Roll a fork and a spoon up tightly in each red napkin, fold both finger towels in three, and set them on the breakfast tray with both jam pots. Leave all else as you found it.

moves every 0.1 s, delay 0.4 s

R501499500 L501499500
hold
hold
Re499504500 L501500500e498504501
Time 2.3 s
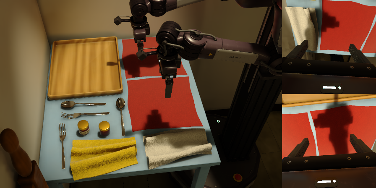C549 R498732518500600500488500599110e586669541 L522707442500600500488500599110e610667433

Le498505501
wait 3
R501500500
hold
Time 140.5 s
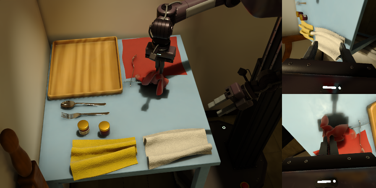C549 R520731481500600500404500529004e589670530 L568733432424564491564577508058e616655374

hold
hold
hold
hold
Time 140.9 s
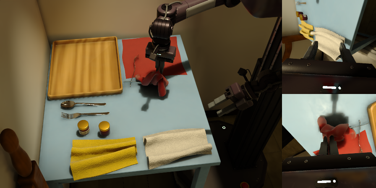C549 R520731481500600500404500529004e589670530 L568733432424564491564577508058e616655374

hold
hold
hold
hold
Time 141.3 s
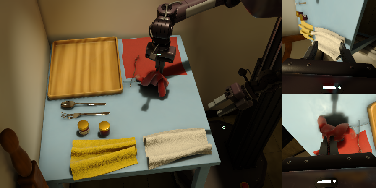C549 R520731481500600500404500529004e589670530 L568733432424564491564577508058e616655374

hold
hold
hold
hold
hold
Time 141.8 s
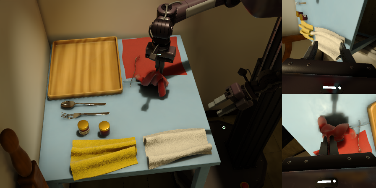C549 R520731481500600500404500529004e589670530 L568733432424564491564577508058e616655374

hold
hold
hold
hold
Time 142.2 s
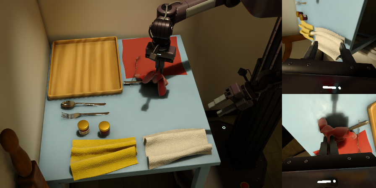C549 R520731481500600500404500529004e589670530 L568733432424564491564577508058e616655374

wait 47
R501493500500499504500
R501486499499497507500
R502479499499495510500
R502474499499495512500
R501473498499494513500
R501473496499494514500
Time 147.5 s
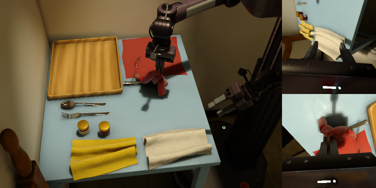C549 R520730481498600500404498529004e589670532 L568733432424564491564577508058e616655374

R499474495500494514500
R499476495500494514500
R499477495500495514500
R499478494500495514500
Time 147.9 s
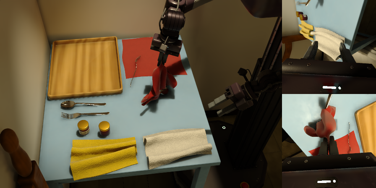C549 R520720480481598498404482521004e588668544 L568733432424564491564577508058e616655374

R499478493500495514500
R499479493500495514500
R500481493501495515500
R500482493501496515500
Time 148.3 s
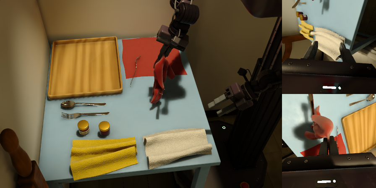C549 R520709478460592496409461513004e572660561 L568733432424564491564577508058e616655374

R499483492502496514500
R500484492502497513500
R501487494501498511500
R500491496501498509500
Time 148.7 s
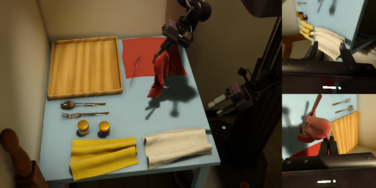C549 R519700475441580493419441507004e546645566 L568733432424564491564577508058e616655374

R500495498501499505500
hold
hold
hold
